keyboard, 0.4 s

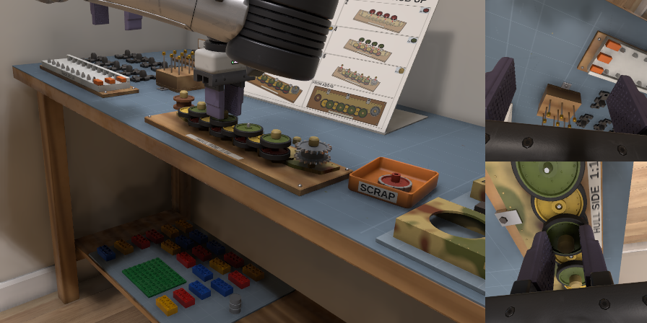R -22 253 892, 0 100 1, -76 1 -65, 28. L -261 143 1143, 0 100 0, -79 0 61, 94. Base. Camera 323, 2 37 93, 100 -4 0

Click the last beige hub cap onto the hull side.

R> d10 r23 w2
